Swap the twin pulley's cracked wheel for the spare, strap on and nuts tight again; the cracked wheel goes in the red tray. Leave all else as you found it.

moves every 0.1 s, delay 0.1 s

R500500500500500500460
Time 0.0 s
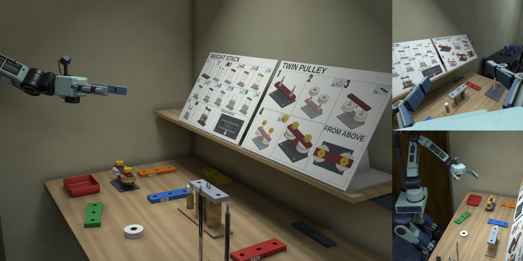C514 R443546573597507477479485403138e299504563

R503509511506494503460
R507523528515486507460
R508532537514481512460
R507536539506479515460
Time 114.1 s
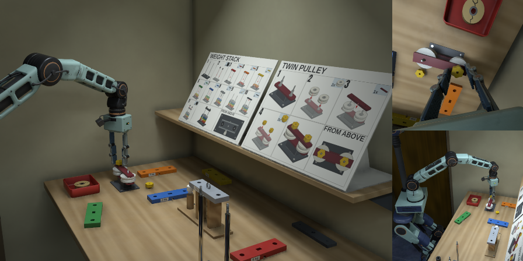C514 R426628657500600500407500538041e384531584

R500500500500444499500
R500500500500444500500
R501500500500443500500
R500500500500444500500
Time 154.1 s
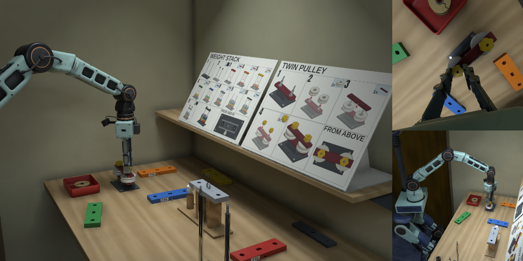C514 R437628637500600500511500599029e378523582

R500500500500557500500
R500500500500556500500
R500500500500556500500
R500500500500556500500
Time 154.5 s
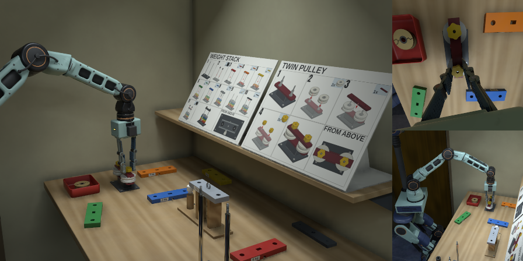C514 R437628637500600500589500547029e372525587

R500501500500556500500
R500501500500557501500
R500501500500556501500
R500501500500555500500
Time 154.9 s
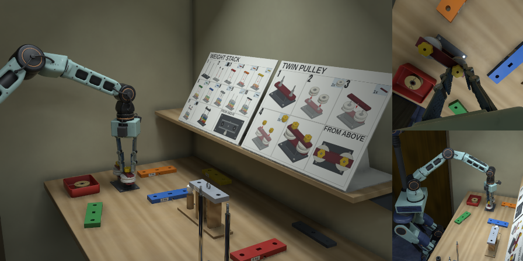C514 R437628637500600500593500464029e368527591

R500500500500537500500
R500500500500514500500
hold
hold
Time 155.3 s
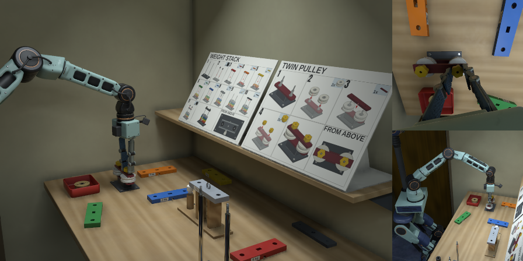C514 R437628637500600500569500428029e367528592

R500500500500500500511
hold
hold
R500500500
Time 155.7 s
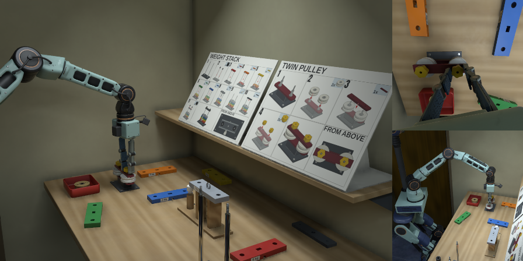C514 R437628637500600500569500428041e367528592

R500500500500491500500
R500500500500469500500
R500500500500451500500
R500500500500445500500
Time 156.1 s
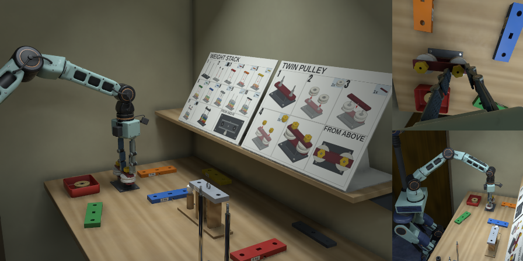C514 R437628637500600500588500453041e369527590

R500500500500444500500
R500499500500444500500
R500500500500444500500
R500500500500444500500
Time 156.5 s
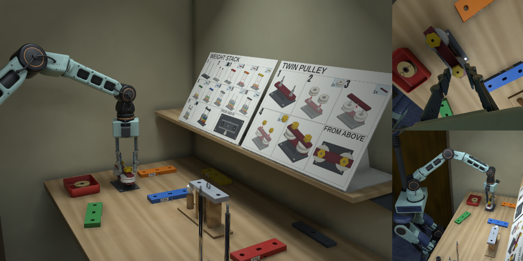C514 R437628637500600500593500536041e373525586

R500500500500445500500
R500499500501444500500
R500500500501443500500
R500500500500444500500
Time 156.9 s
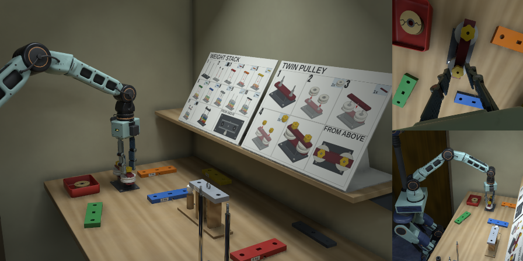C514 R437628637500600500544500590041e377523583

R500500500500443500500
R500500500500444500500
R500500500500445500500
R500500501500444500500
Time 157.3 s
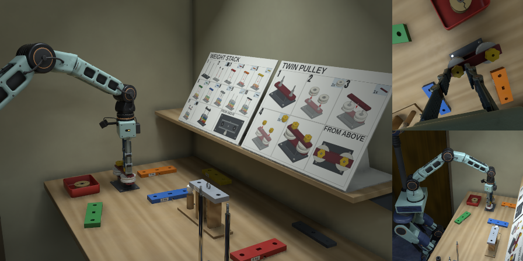C514 R437628637500600500452500587041e383522578

R500500500500443500500
R500500500500444500500
R500500500501444500500
R500500500501444500500
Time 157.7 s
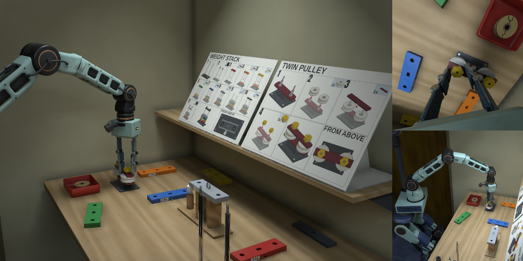C514 R437628637500600500402500520041e387522573

R500499500500444500500
R500500500500444500500
R500500500500444500500
R500500499500444499500
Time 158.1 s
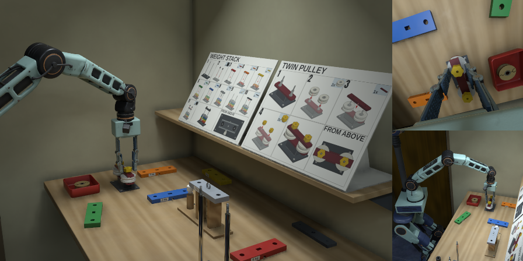C514 R437628637500600500415500447041e391523570

R500500500500444499500
R500500500500444500500
R500500500500443500500
R500500500500444500500
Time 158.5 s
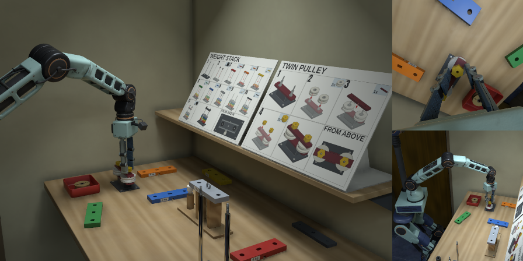C514 R437628637500600500494500400041e397525565

R500501500500444500500
R500501500500443500500
R500500500500452500500
R500500500500475500500
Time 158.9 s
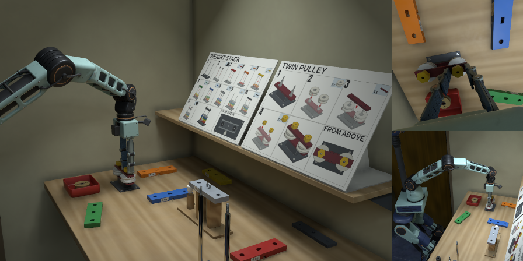C514 R437628637500600500571500430041e401528562

hold
hold
R500500500500500500475
hold
